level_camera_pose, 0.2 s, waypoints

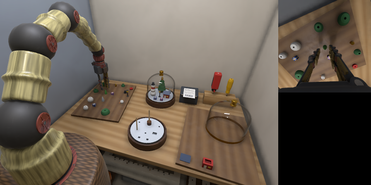R -283 586 1014, 0 100 -1, 61 0 80, 35. Base. Camera 668, -2 54 84, 100 3 0
R429647504500600499561500580035 B500500500

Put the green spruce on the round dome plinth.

R429650503500600499561500580035
